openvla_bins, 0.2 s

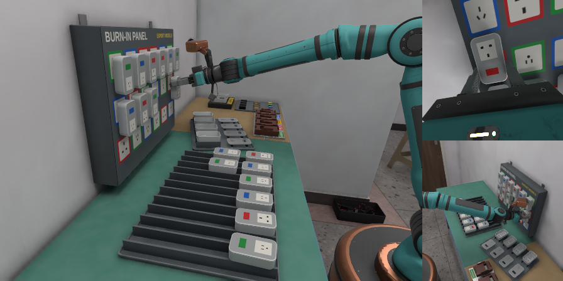R -138 -232 1043, -96 14 24, -17 37 -91, 53. Camera 437, 4 -92 -39

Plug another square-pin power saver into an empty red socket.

124 129 128 128 128 128 109
